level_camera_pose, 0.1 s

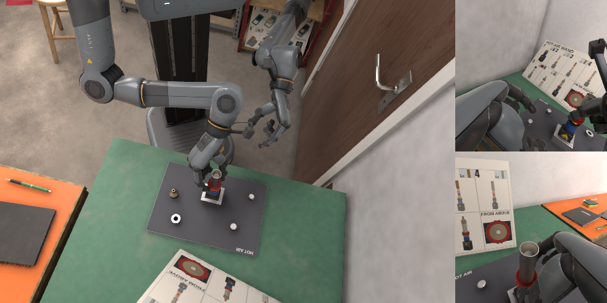R 34 734 257, 31 87 -39, -86 8 -50, 19, tips 17 22 124, 26 70 125, 6 45 63, -14 43 57. L 151 697 381, -63 61 -47, -59 0 80, 28, tips 17 -16 123, 26 -76 125, 6 -44 74, -13 -40 66. Camera 864, 9 90 43, 100 -10 0
R508684314531587461414508450019t500500500i500500500m500500500r500500500 L538674345437561453441500580028t500500500i500500500m500500500r500500500

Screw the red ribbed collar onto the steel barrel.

R508684314534587464420508441020t499499499
